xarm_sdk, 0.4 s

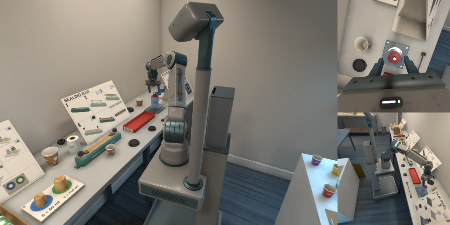R 396 -533 162, 6 -31 -95, -97 -23 1, 59. Base. Camera -177 815 694, 28 -85 -44, -95 -32 1
arm.set_servo_cartesian([395.7, -533.4, 161.5, 179.5, -18.3, -76.6])
arm.set_gripper_position(452)
base.move(0.0, 0.0, 0.0)

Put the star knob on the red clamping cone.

arm.set_servo_cartesian([408.0, -478.7, 198.6, 179.5, -19.0, -75.3])
arm.set_gripper_position(459)
